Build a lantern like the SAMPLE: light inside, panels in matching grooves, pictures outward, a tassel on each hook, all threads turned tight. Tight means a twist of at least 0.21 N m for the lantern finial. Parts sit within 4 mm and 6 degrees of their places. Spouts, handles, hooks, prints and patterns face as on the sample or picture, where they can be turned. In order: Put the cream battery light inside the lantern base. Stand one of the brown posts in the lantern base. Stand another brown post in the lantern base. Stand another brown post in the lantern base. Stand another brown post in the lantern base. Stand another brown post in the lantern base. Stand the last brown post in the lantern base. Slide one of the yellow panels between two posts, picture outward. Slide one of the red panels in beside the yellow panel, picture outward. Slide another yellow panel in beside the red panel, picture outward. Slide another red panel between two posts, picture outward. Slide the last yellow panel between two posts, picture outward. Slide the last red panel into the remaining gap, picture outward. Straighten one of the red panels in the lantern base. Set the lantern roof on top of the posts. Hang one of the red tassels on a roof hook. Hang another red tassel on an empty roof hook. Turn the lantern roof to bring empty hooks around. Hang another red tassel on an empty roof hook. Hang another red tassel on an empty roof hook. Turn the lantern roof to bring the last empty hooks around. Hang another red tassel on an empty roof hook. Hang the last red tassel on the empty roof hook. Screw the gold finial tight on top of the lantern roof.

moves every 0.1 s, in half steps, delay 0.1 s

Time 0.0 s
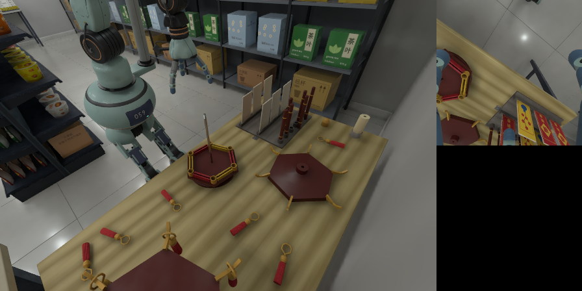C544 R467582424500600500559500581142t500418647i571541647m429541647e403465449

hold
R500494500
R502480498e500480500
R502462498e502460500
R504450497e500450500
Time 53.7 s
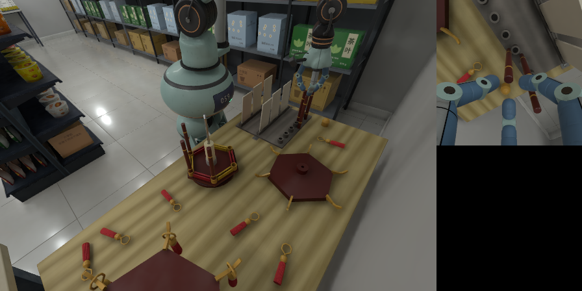C544 R578595415500600500527500596028t500478647i519511646m481511647e531461432

hold
hold
R498512500
R498526500500498500500
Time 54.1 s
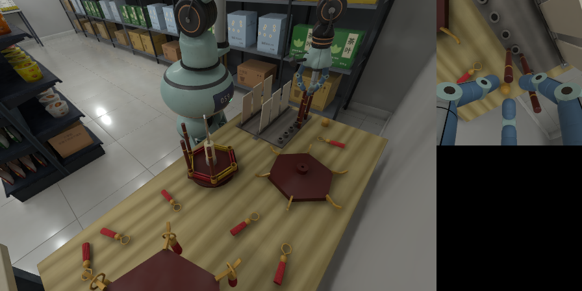C544 R577596415500600500527500596028t500478647i519511646m481511647e531462432

R498532498
R498534500
R500532500
R500528500
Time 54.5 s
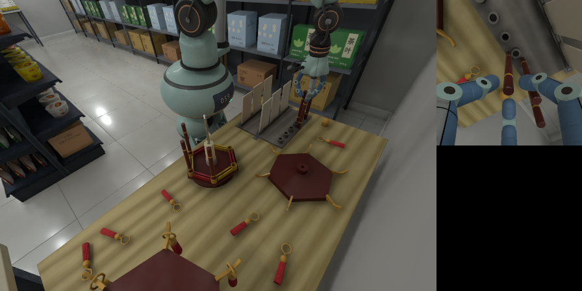C544 R577603415500600500526500597028t500478647i519511646m481511647e536466430

R500514500
hold
R500500500
hold
Rt500505500i497498501m504498500
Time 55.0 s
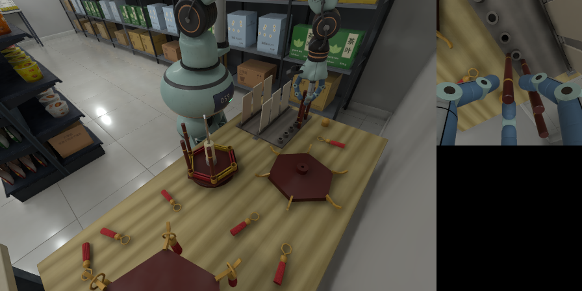C544 R577605415500600500526500596028t500478647i519511646m481511647e537467430

hold
Rt500505500i496498500m505498500
Rt500505500i495497500m505498500
Rt500505500i495497500m505498500
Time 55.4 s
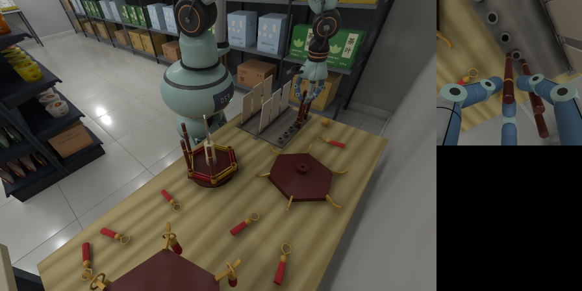C544 R577605415500600500526500596018t500484647i515509647m485509647e537467430

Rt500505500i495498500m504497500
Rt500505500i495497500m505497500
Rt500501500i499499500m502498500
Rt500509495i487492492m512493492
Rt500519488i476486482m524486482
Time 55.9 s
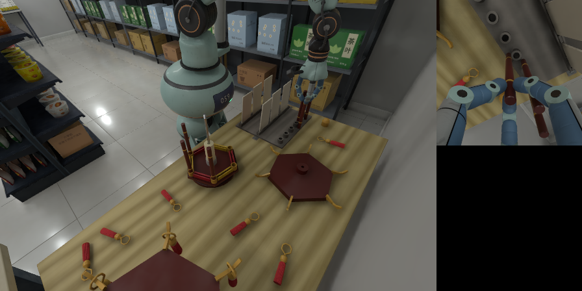C544 R577605415500600500526500596011t500488647i512507648m488507648e537467430

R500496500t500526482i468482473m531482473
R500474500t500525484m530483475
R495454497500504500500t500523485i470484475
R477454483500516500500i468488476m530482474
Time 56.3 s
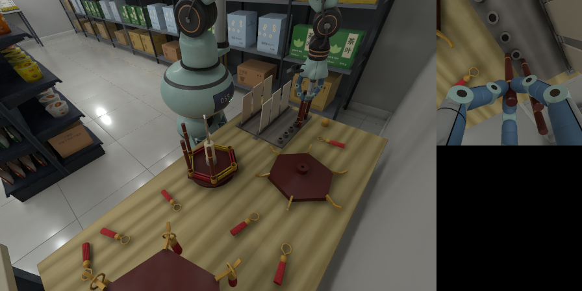C544 R577601415500600500527500596006t500492645i512501646m491508646e533463431

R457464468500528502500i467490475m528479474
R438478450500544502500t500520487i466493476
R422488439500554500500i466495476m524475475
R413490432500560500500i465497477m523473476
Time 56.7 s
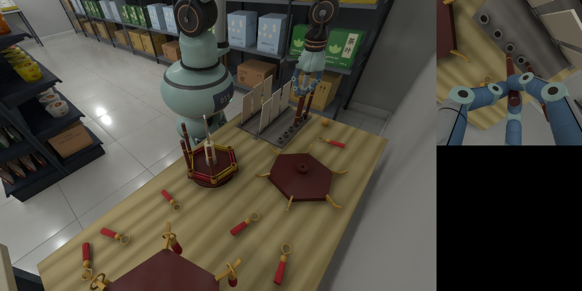C544 R566595407500600500551500586006t500493644i512497644m495512645e523458428

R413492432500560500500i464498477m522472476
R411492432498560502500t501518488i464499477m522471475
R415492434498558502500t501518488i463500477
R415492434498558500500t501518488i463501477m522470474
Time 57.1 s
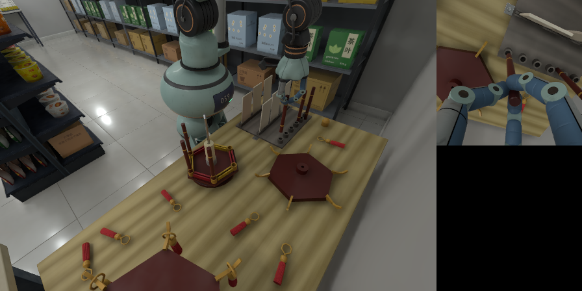C544 R547593392500600500583500555005t500493644i512498644m494511645e513455422

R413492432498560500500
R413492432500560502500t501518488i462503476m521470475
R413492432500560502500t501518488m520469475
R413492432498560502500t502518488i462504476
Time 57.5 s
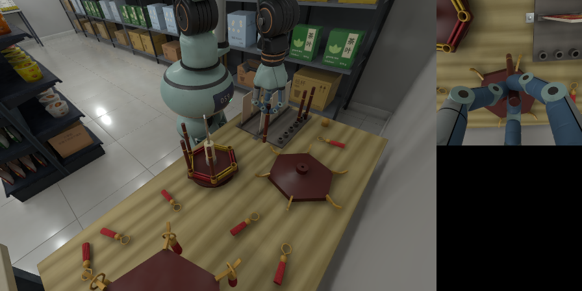C544 R528591377501600500599499513005t500493644i512498645m494511645e504454416

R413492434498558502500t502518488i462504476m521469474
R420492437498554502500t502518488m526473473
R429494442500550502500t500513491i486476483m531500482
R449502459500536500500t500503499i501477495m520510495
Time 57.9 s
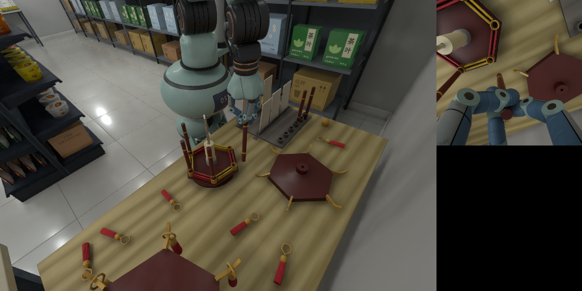C544 R510589363500600500595499470019t500509634i481512630m498479631e496455411

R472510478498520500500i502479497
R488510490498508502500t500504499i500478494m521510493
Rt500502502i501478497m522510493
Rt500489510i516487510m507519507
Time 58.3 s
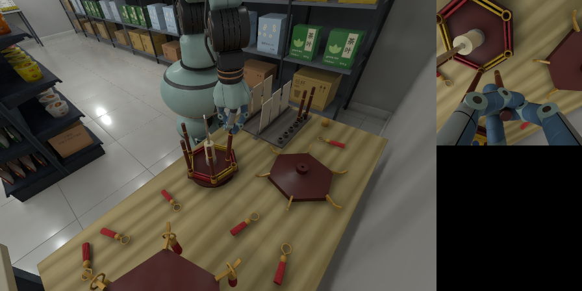C544 R504590359500600500590500457021t500512634i481511632m497479636e495456408

Rt500485511i522490513m501522510
R500500500500498500500t500485509i522491511m500523509
R500502502505490495500
R498504502513482490500t500514492i483476482m533500482
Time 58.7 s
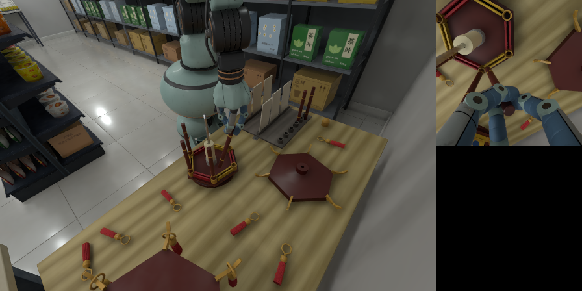C544 R504590359500600500591500459003t500500644i499510646m486490647e495457407

R498506502516478487500i476477480
R498508502516476487500t500519489i473479477m531491480
R501508504518476487500i476477479m531493480
R501506504518476487500m531495481
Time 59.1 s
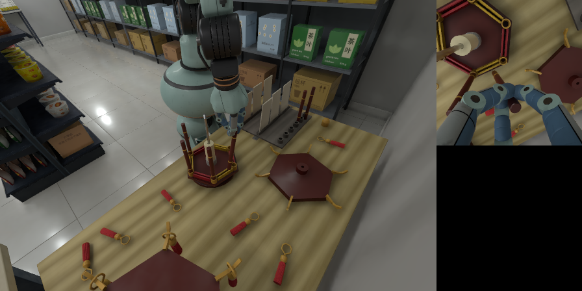C544 R504592360508599513597495474002t500503644i499512647m492491646e493460401

R499506504515478490500t500512492i482476482m526498485
R498506502513482490500t500513492i481475481m527498484
R498504502509488495500t500514491i479474479m528498483
hold
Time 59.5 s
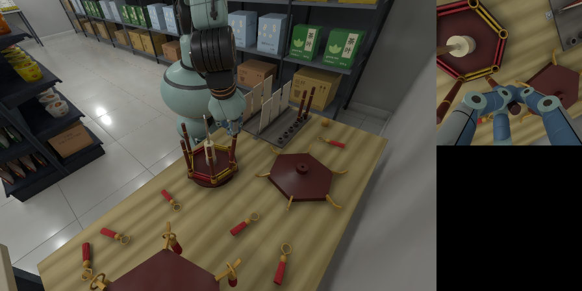C544 R504593361513596525599490488003t500504644i498513647m494490645e492463397

R500500500500500500500
R502500500
R500500500500500498500
R496500501507500491500
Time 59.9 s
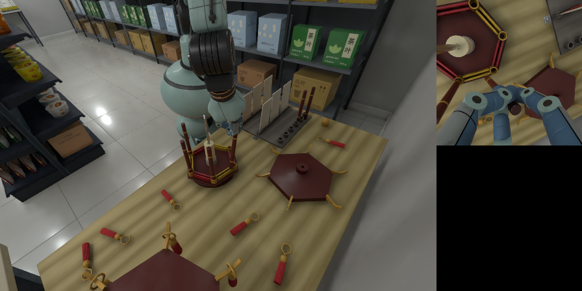C544 R504593361513596526599489489003t500504644i498513647m494490645e492463396

R490500501512500484500
R488500500513500482500
R488500500513500482500
R494500499508500489500
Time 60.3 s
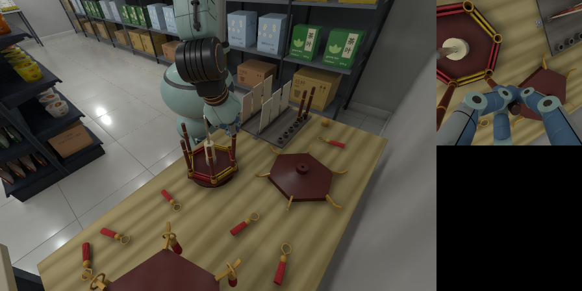C544 R502593362524591534597479488003t500504644i498513647m494490645e487467392

R498500500
hold
hold
R498500502
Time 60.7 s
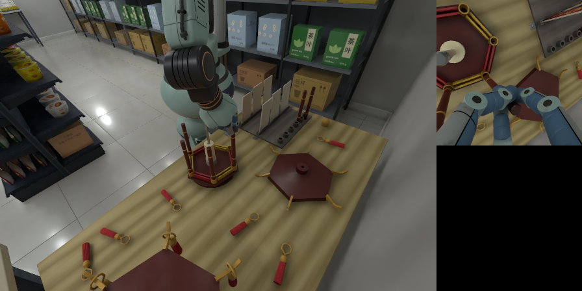C544 R502593362527589536596476487003t500504644i498513647m494490645e487467391

R499502504
R499504504
R500508502
R500510500
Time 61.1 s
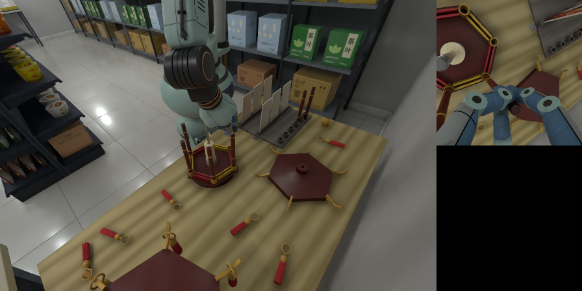C544 R502594362527589536596477487003t500504644i498513647m494490645e486467391

R500510500
R500512500
R500512500
R500510500t500516489i477473476m530496479
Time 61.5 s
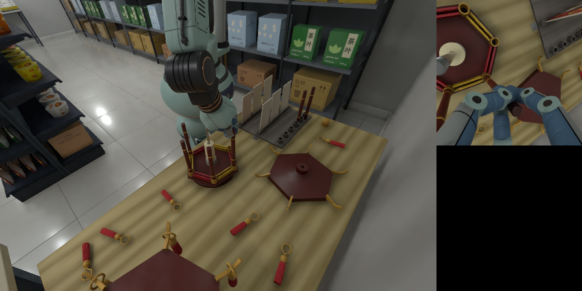C544 R502596362527589536596476487003t500504644i498513647m494490645e487469389

R500508500t500518487i475471472m532495476
Rt500520484i473470468m535493472
R500502500t500519485i473470469
hold
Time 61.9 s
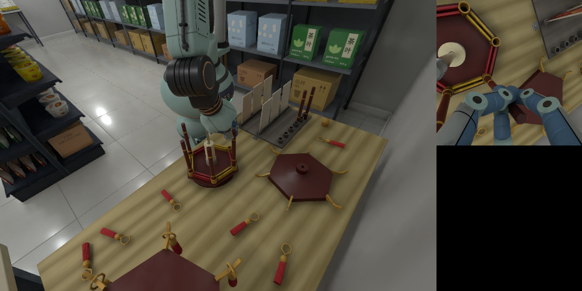C544 R502597362527589536596476487005t500505643i495514646m495490644e487469389

Ri476469471m533494474
Rt500488506i521494509m498515505
hold
Rt500486507
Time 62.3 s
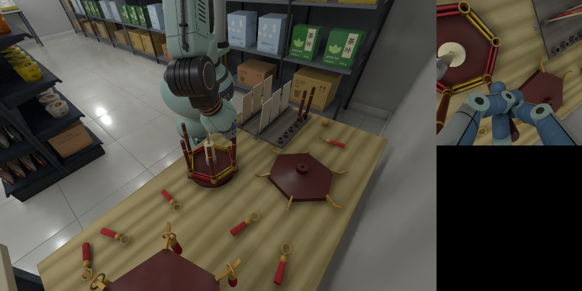C544 R502597362527589536596477487013t500509640i482508637m498486642e487470388

hold
Rm504514502
Rt500493503m505513502
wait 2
Ri516497507
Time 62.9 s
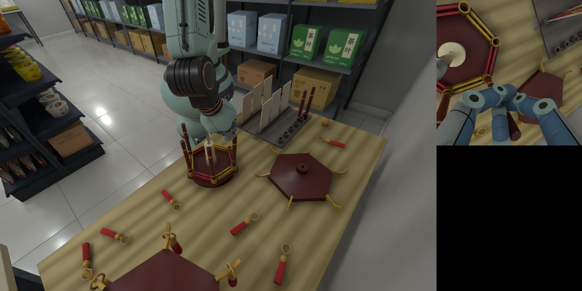C544 R502597362527589536596477487003t500501644i488506639m490489646e487469389

Rm506512501
hold
Rt500496502i514497506m507510501
Rt500497501i513496505m508510500
hold
hold
Rt500498501i512496505m508509500
Ri511496505m509509500
hold
hold
Rt500497501i512496505m508509499
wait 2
Rt500498501i511496505m509509499
hold
R500500502
R501500504
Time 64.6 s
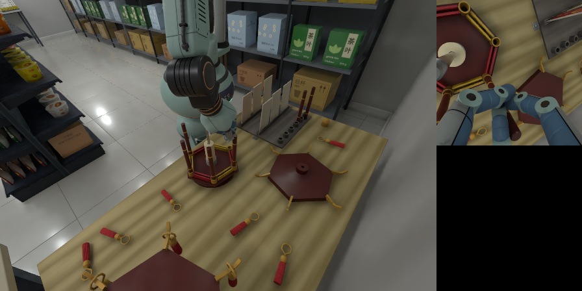C544 R502597362527589536596477487002t500500644i489506639m490489645e487469389

R501500506
R501500506
R503500508m509508500
R503500510
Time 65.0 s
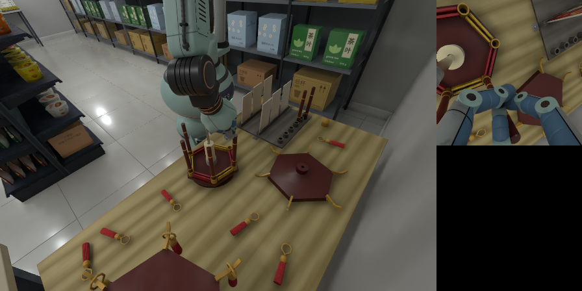C544 R502597364527589536596476487002t500500644i489506639m490489645e487469389

R502500512
R502500512
R501500510t500497501i511497505m508509499
R501500508
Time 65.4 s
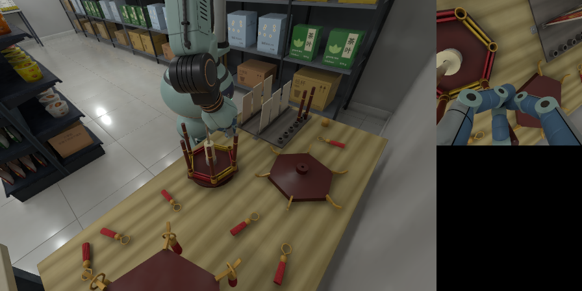C544 R502597366527589536596476487002t500500644i489506639m491489646e487468390

R501500506
R503500504i510497505m509508500
hold
hold
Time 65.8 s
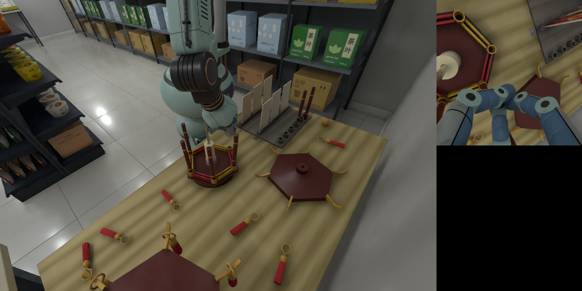C544 R503597367527589536596476487002t500500643i489506639m490489646e487468391

Rm509508499
hold
R498498500
R498490500
R498482502
R498472502
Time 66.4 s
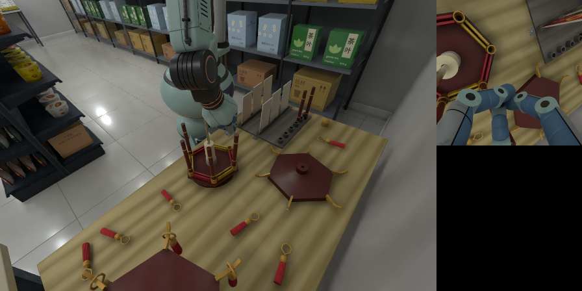C544 R502595367527589536596476487002t500499644i489506639m491489646e487466392

R496468501
R496478501
hold
hold
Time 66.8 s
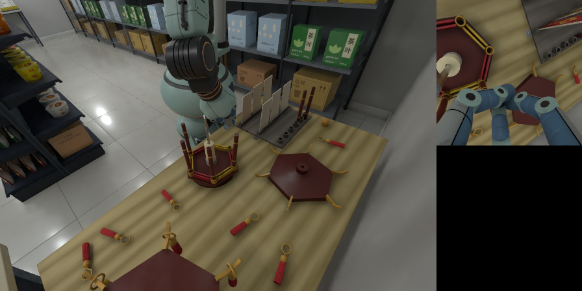C544 R502591368527589536596477487002t500499644i489506639m491489646e487464395

hold
R505484491493498509500t500495502i509503505m505504500
R509470480487496518500t500487503i516507506m498508501
R514468474483494523500t500479503i524511507m490513502
R516474469483494523500t500477503i525511506m487516502
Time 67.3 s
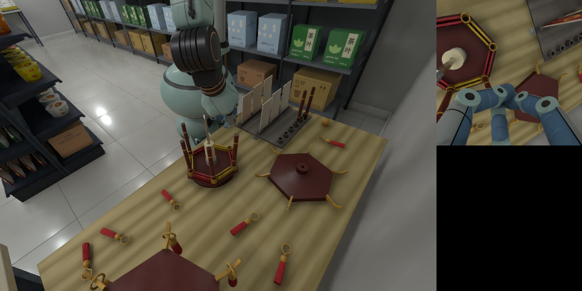C544 R503587365518593531598484491004t500496644i495509642m488489646e490460401

R518484461481492525500t500484502i519503503
R520496457481492525500i511499501m496510500
R520500457483494521500t500499500i505497500m500508500
R515500467486496516500t500501500i502498500
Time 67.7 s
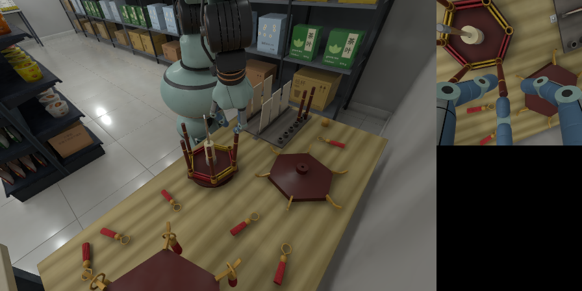C544 R506584356499598518600502497030t500476647i518514646m479506647e496460403

R507500481m501503500
hold
R500502500500500502500i500499501
hold
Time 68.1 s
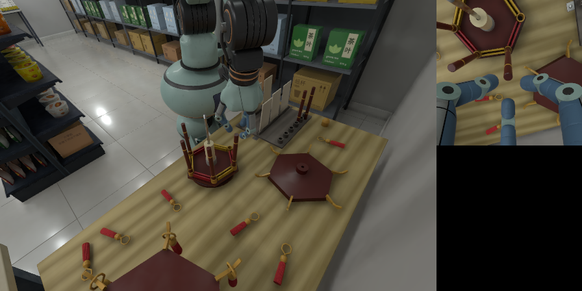C544 R507584352493599513600507498030t500477647i519513646m480510647e498460403

R500500500500500500500t500501500i500498500m501501499
R498502502i500499500
R497514507498500500500
R495526509
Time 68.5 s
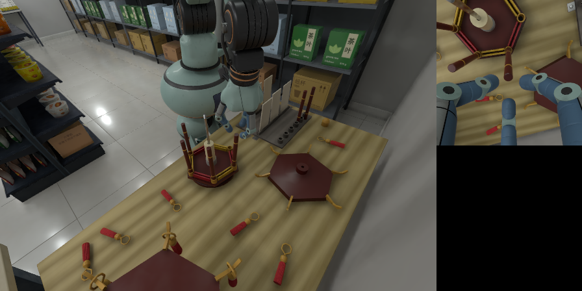C544 R507585352493599513600508498028t500478647i519511647m481511646e498460402

R497530507498500498500
R497534507
R497532505
R499528504
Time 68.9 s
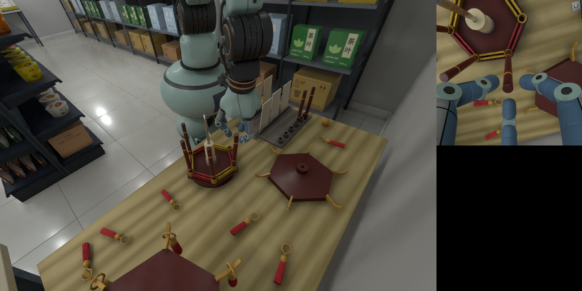C544 R507592354493599512600507498028t500478647i519511647m481511646e499463399

R500516502
hold
hold
Rt500505500i495497500m504498500
hold
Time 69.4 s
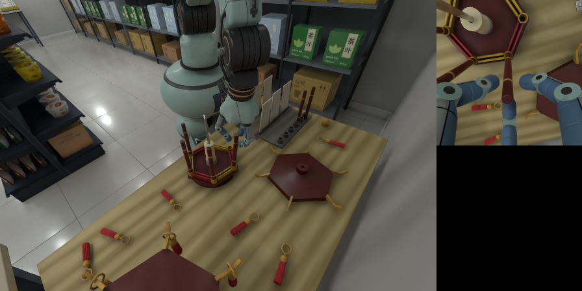C544 R507595354493599512600507498028t500478647i519511647m481511646e499464398

Rt500505500i495497500
Rt500505500i495497500m504498500
Rt500505500i495497500m504498500
Rt500505500i495497500m504498500
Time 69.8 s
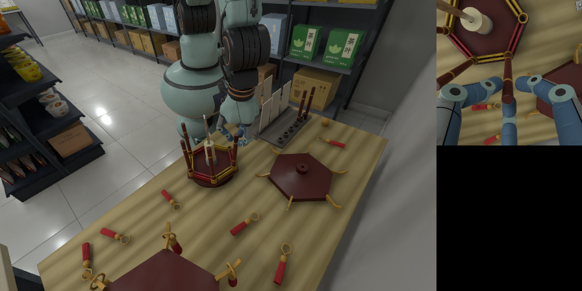C544 R507595354493599512600507498016t500485647i513508647m486508646e499464398

Rt500505500i495497499m504497500
Rt500500499i499499499m504497500
Rt500504498i494496497m504498498
Rt500510495i487492492m511494493
Rt500513494i483491490m513492491
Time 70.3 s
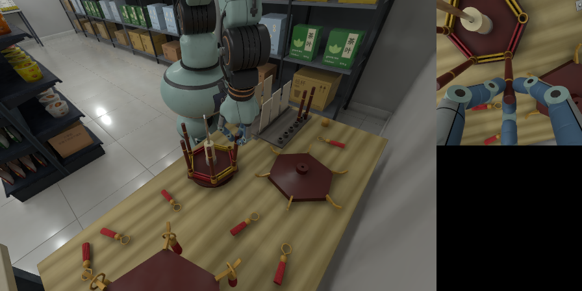C544 R507595354493599512600507498009t500487647i511506647m489506646e499464398

hold
Ri485491491
Rm513493492
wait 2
R495498507496500499500
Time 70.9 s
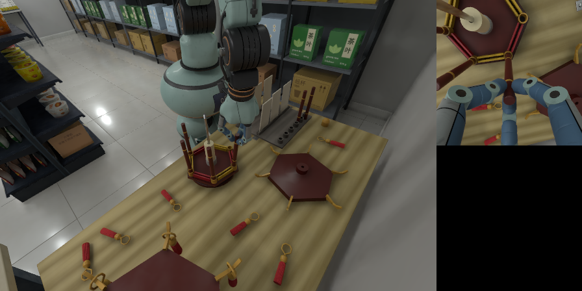C544 R507595354493599512600507498008t500488646i510506647m489506646e499464398

R492498511491500495500
R490498514489500494500
R490498516489500494500
R490498516489500494500
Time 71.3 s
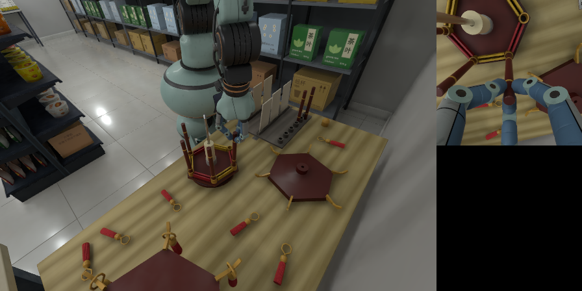C544 R505595357498600505600502498008t500488646i510506647m489506646e497460402

R492498511489500496500
R495498507
Ri486490491
hold
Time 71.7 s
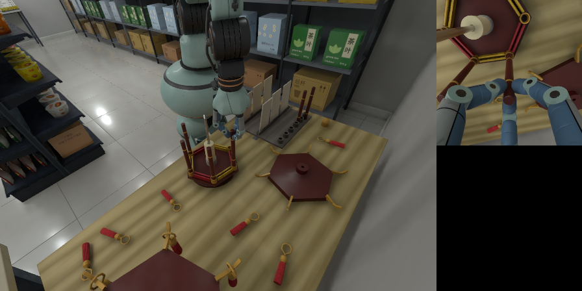C544 R504594358500600500600500498008t500488646i510506647m490506646e496458404

hold
R500508500t500515492i482488488m517490489
R500518500i481487487m518490488
R500524500t500516491i480486486m519489487
R500528502t500518489i477485483m521488485
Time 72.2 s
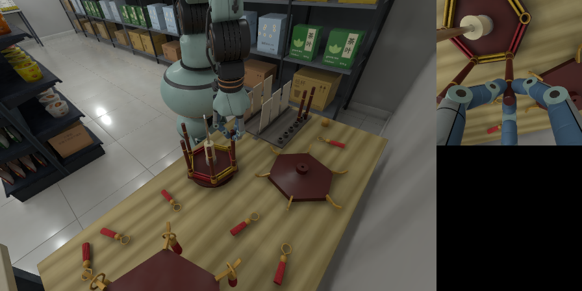C544 R504596358500600500600500498007t500489646i510506646m490506645e496459403

R500532502t500520488i475484481m523486483
R500532502t500521487i473484479m524485481
R500526500
R500516502
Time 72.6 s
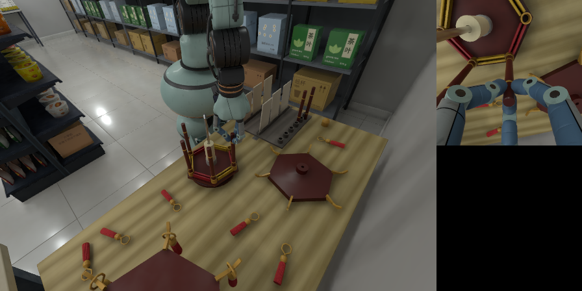C544 R504599358500600500600500498006t500489646i509506646m490506645e497461401

R500506502
R500498502
R500496500
Rt500519489i476486482m522487484
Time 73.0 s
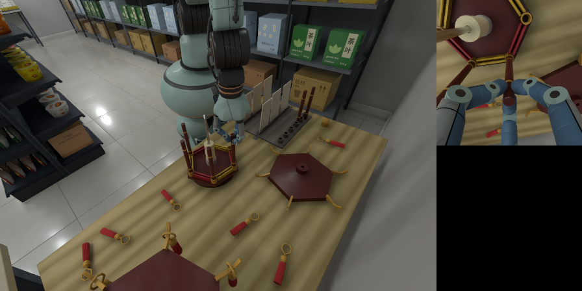C544 R504599359500600500600500498007t500489646i509506646m490506645e497461401

Rt500515492i480488487m517490489
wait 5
R498498500
hold
hold
hold
Rt500508496i489493494m509494495
Rt500501500i499500500m501500500
Rt500498500i502501500m498501500
Rt500496500i503502500m497502500
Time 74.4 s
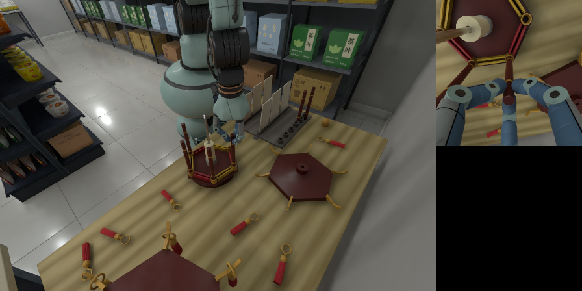C544 R504598358500600500600500498011t500487647i511507647m488507646e496461401

Rt500491499i509505499m493504499
Rt500491500m492504500
Rt500494500i506503500m495503501
Rt500498500
